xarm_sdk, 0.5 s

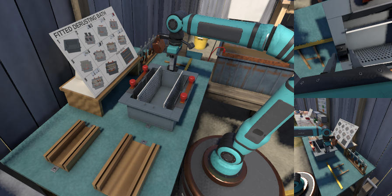R 483 -36 146, 0 0 -100, -12 99 0, 40. Base. Camera 165 759 639, 39 -65 -65, -86 -52 0
arm.set_servo_cartesian([483.1, -36.1, 146.1, 179.9, -0.1, -172.9])
arm.set_gripper_position(306)
base.move(0.0, 0.0, 0.0)

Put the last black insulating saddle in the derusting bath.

arm.set_servo_cartesian([553.9, -85.1, 209.8, 179.9, -0.1, -179.8])
